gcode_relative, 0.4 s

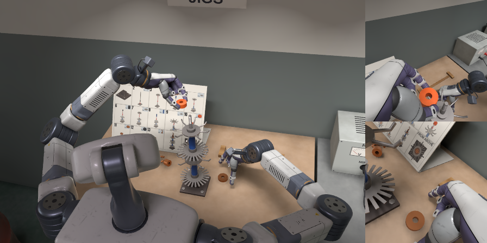R 585 -106 37, -19 30 -93, 84 54 0, 71, tips 15 -12 123, 15 106 124, 7 43 75, -10 40 66, -22 39 59. L 541 38 383, -18 -59 -79, -96 28 0, 18, tips 16 -23 124, 15 -68 125, 6 -45 63, -10 -43 56, -22 -42 51. Base. Camera -361 -301 1075, 73 27 -63, 29 -95 -8

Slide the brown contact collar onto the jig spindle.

T1 G91 G1 X-3.9 Y6.3 Z-9.8 A0.0 B0.0 C-0.2 S45.4
T1 M100 (thumb) 0.6 19.2 -3.6
T1 M100 (index) 0.1 -17.9 -2.7
T2 G91 G1 X-17.1 Y-25.7 Z-4.5 A-0.1 B-0.5 C0.0 S3.0
T2 M100 (thumb) -1.0 -0.1 -0.9
